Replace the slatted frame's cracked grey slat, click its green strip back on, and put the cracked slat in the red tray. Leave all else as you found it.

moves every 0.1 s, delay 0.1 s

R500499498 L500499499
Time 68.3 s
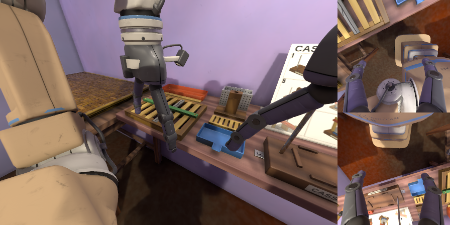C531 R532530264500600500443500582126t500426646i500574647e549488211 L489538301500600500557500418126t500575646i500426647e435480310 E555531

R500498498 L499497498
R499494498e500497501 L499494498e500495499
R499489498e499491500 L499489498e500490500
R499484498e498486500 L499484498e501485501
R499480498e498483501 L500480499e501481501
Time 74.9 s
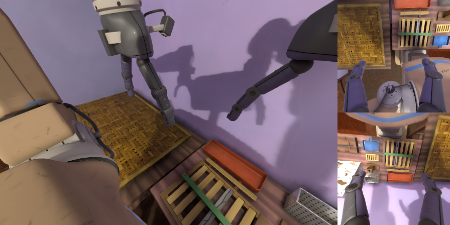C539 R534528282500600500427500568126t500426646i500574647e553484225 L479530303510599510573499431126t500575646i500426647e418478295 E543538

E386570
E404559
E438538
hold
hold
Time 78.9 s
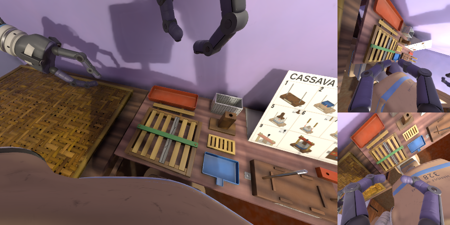C555 R506522295500600500544500410029t500476630i500522631e543472239 L449560319577563493563425518010t500515646i500489646e365534280 E516555

R499506498499522502500 L544525494498514507500t500496500i500501500e532520557
R498515496497511505500 L543524491500514510500t500498501i500496502e536508552
R496526496496508509500 L537523490502513512500t500500503e536500543
R494536497496510512500 L531521490504512513500t500496499i500506498e535492537
R494541498497512512500 L523519492505511514500t500499500i500498500e533485530
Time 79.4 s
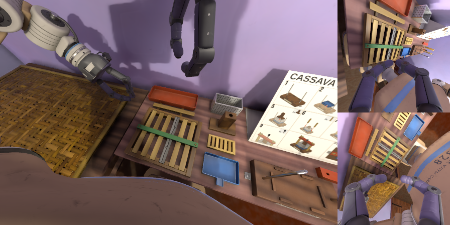C555 R503533295488599496517498402028t500477630i500522631e552472245 L469574315560576475579438500003t500511646i500492646e384538306 E516555

R496544499498514512500 L517518494506510515500i500498501e533481524
R498548500499515511500e538515529 L511517495507508515500e530480520
R501551501500515510500e533516527 L506515497508507515500e528479516
R504552500502515509500 L502513500509507514500i500499500e527478512
R508553499503514507500 L499513502509506515500e527476510
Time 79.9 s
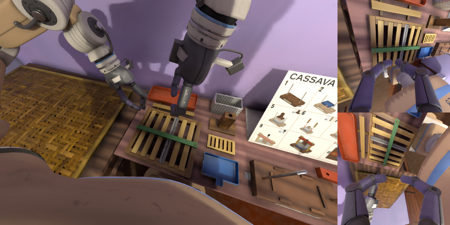C555 R502561295469595500490497401028t500477630i500522631e571480260 L473585314533592480591463480005t500511646i500490647e400527316 E516555

R511551499505513505500 L496510505510505515500e526474507
R513552499506512504500 L493509507511505515500e525473504
R516551500507510503500 L495510506511504514500e528475503
R516551501507509503500 L500514503510503514500e535476503
R502548503506506502500 L515521495507503510500e543482504
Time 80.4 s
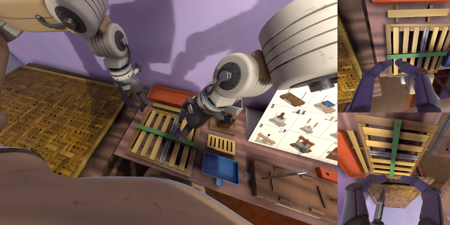C555 R508590296463591517470505405028t500477630i500522631e577493270 L470592317505600496595494468005t500511646i500490646e415513319 E516555

R487545505504504501500 L528528487504502505500e548491504
R478539506 L528529486e544496502
R477532506502500500500e478533518 L523526488e533505502
R482524505e488532514 L518520491
R488517504 L513515494
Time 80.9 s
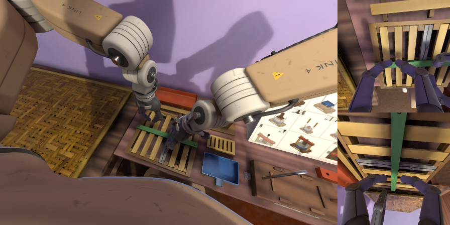C555 R499611299463590521467508406028t500477630i500522631e566510280 L482607312500600500594500466005t500511646i500490646e436512320 E516555

R495508503 L507507497
R499501500
L500499498
hold
hold
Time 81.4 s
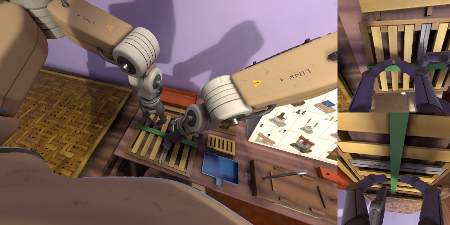C555 R497613300463590522467509406028t500477630i500522631e565512281 L484609311500600500594500466005t500511646i500490646e437514321 E516555

hold
R501498499 L501498498
L501497498
hold
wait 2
R499502499 L499504498t500496500i500505500
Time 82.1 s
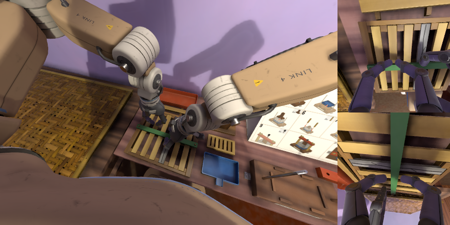C555 R498613300463590522467509406028t500477630i500522631e565512281 L484608311500600500594500466005t500511646i500490646e437514320 E516555

R497505500e502512504 L499509497500499501500
R497507500e503516505 L499510497t500496500i500505500
R497507501e502514504 L500509499501500500500i500501500
R496507500e502515504 L500508499t500492496i500513494
R497506500500501500500 L501506499t500481490i500528483
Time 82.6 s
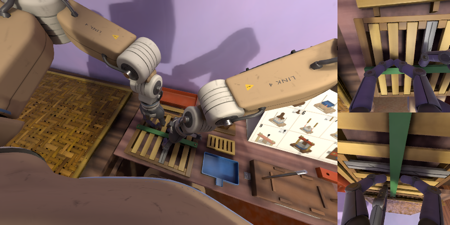C555 R496617301463590521467509406028t500477630i500522631e565520283 L484614311500600500594500467000t500507646i500494646e439518321 E516555

R499503500 L501505498t500472481i500540469
Lt500470480i500542466
L499504499
Lt500472481i500541467
Rt500504500i500495500
R500499499
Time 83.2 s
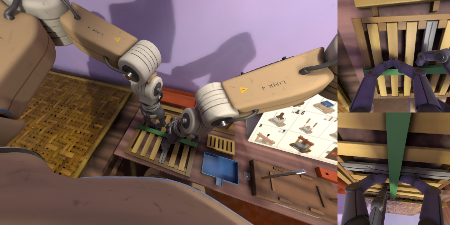C555 R495618301463590522466509406027t500478630i500521631e565521284 L484614311500600500594500467000t500505644i500495645e439518322 E516555

R500500499i500495500 L499504499
Rt500503500i500495500 L499505499
Rt500503500i500499500
Rt500503500 L499506499
Rt500501500
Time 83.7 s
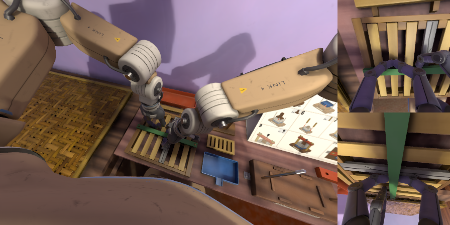C555 R495619301463590522466509406017t500483630i500517631e565521284 L484615311500600500594500467000t500505644i500495645e439518322 E516555

Rt500505496i500487493 L499507499
Rt500512491i500476485
R500498500t500518487i500470478 L499508499
R501495500i500472480
R501493500t500518488i500472480 L499509499
R500494500t500518489
R500495500 Li500541468
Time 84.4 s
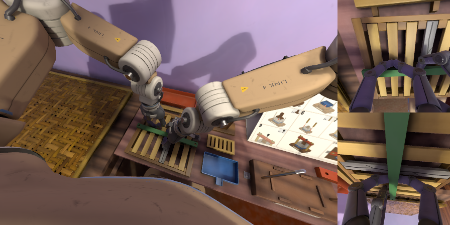C555 R495617302463590522466509406013t500485629i500514629e565520284 L484615311500600500594500467000t500504644i500495645e439518322 E516555

R500495499 L499510499
R500494499
R500494499
R500495499 L499509499
R500495499 L499508499
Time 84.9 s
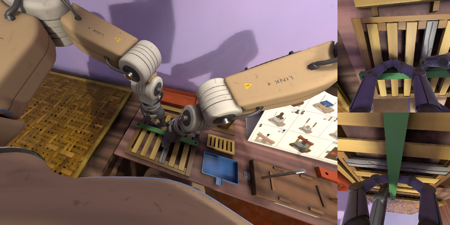C555 R495615302463590522466509406012t500485629i500514629e566519284 L484615312500600500594500467000t500504644i500495645e439518322 E516555

hold
R500497499
hold
hold
hold
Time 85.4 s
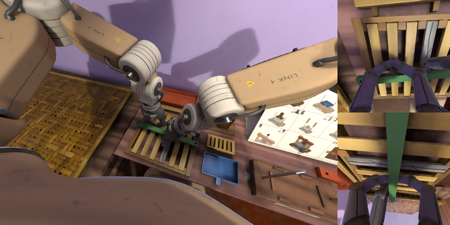C555 R495614302463590522466509406012t500484629i500513629e566518284 L484615311500600500594500467000t500504644i500495645e439518322 E516555

hold
hold
R499499499
Rt500518487i500473482
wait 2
R500497499499499497500 L499503499t500476484i500538472
R503494498498499495500 L499498499t500490494i500520488
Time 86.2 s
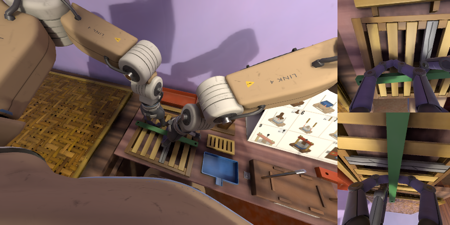C555 R495614301465591521466509406012t500485629i500514629e564518283 L484614311500600500594500467000t500505644i500495645e439518322 E516555

R517488493498500495500 L500492498t500507501i500496500
R533483487 L502486497t500513502i500487502
R545484483 L507485496
R550488481e546485488 L513488495
R552493481499500499500 L518493493
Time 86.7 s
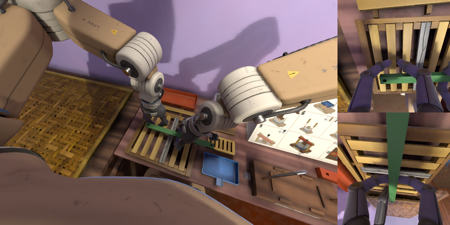C555 R513607295468593520467509406012t500485629i500514629e579509279 L486609310500600500594500466017t500517646i500484647e440514320 E516555

R553497481 L520496492
R551498482 L521498492
R550498482 L521499492
R549498482e548501471 L521499492
R545498483e544502468 L520498492
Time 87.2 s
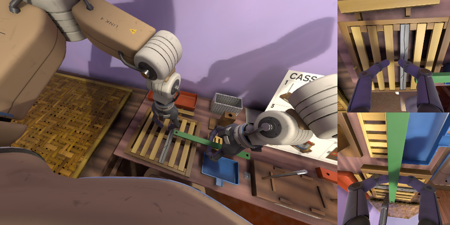C555 R540606285469593519467508406012t500485629i500514629e606508266 L498608306499600500594501467019t500518646i500483647e451515318 E516555

R533498487e533503473 L515498494
R520499492e521504482 L509499496
R509499496e510502491 L503499498
Re502500498 L500499499
hold
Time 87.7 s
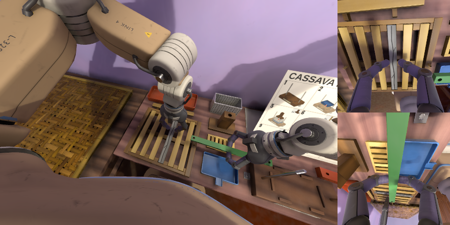C555 R551606281469593519467508406012t500485629i500514629e616509257 L502608305499600500594501467019t500518646i500483647e456515317 E516555

hold
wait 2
R498498500 L498499500
L497500500
hold
hold
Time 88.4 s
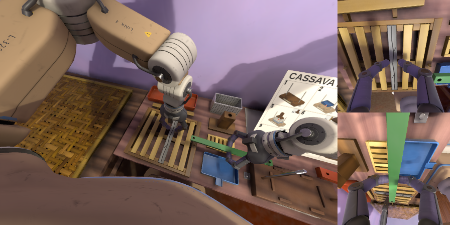C555 R551606281469593519467508406012t500485629i500514629e616508258 L502608305500600500594501467019t500518646i500483647e456515317 E516555

hold
L497502493
L494505488
L493508485500500501500
L493511485
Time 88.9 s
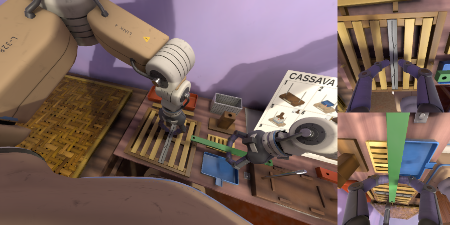C555 R551606281469593519467508406012t500485629i500514629e616508258 L501611301499600500594501467019t500518646i500483647e456517317 E516555

L495511490
L497508497
L498505499
hold
hold
